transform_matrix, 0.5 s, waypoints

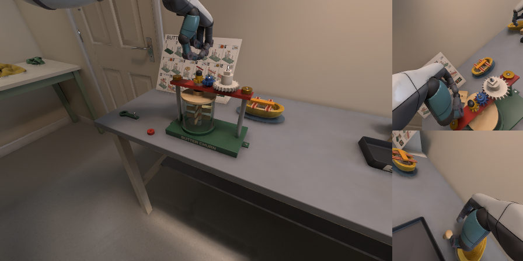R 938 -379 98, 0 -1 -100, 87 50 0, 24, tips 22 27 153, 22 89 154, 9 54 92. L 722 269 250, 1 1 -100, -98 19 -1, 4, tips 24 -40 133, 27 -73 135, 9 -55 79. Base. Camera 261 39 371, 71 36 -61, 45 -89 0
right matrix: -0.500 0.866 -0.002 0.938 0.866 0.500 -0.006 -0.379 -0.004 -0.004 -1.000 0.098; gripper: 0.024; thumb: 0.022 0.027 0.153; index: 0.022 0.089 0.154; middle: 0.009 0.054 0.092
left matrix: -0.185 -0.983 0.014 0.722 -0.983 0.185 0.012 0.269 -0.014 -0.012 -1.000 0.250; gripper: 0.004; thumb: 0.024 -0.040 0.133; index: 0.027 -0.073 0.135; middle: 0.009 -0.055 0.079
base: 0.000 0.000 0.000

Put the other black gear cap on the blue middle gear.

right matrix: -0.500 0.866 -0.001 0.938 0.866 0.500 -0.006 -0.378 -0.004 -0.004 -1.000 0.099; gripper: 0.025; index: 0.022 0.090 0.154; middle: 0.009 0.054 0.093
left matrix: -0.171 -0.985 0.009 0.697 -0.985 0.171 0.002 0.219 -0.004 -0.008 -1.000 0.234; gripper: 0.000; thumb: 0.025 -0.045 0.131; index: 0.027 -0.068 0.133; middle: 0.009 -0.055 0.080
